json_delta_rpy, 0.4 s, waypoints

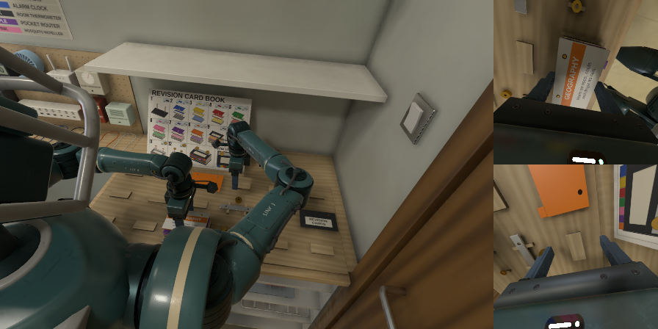R 573 -229 53, 0 0 -100, 100 -3 0, 88. L 342 -100 80, 0 0 -100, -100 3 0, 75. Base. Camera -96 -286 700, 76 3 -65, 9 -99 6

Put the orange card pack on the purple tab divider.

{"right": {"rotation": {"roll": -0.8, "pitch": 0.3, "yaw": 0.0}}, "left": {"position": {"x": -0.1, "y": 0.4, "z": -17.5}, "rotation": {"roll": 0.2, "pitch": 0.4, "yaw": 0.2}, "grip": 0.77}, "base": {"forward": -0.9, "left": -0.5, "turn_left": 0.0}}
